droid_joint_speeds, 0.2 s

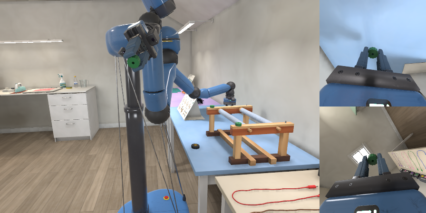R joints 103 52 120 0 -110 -69, -52 -786 1370, -19 -86 -48, 45 36 -82, 28. L joints 11 39 63 0 -103 63, 641 325 913, -1 0 -100, -96 27 2, 28. Torso joints 700. Base. Camera -21 -1289 1371, 5 97 -23, 100 -6 -3

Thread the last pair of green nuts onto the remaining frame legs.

[0.00, 0.00, 0.00, 0.00, 0.00, 0.00, 1.00, -0.24, -0.01, 0.05, -0.01, -0.04, 0.55, 1.00, 0.000, 0.000, 0.000, 0.00]
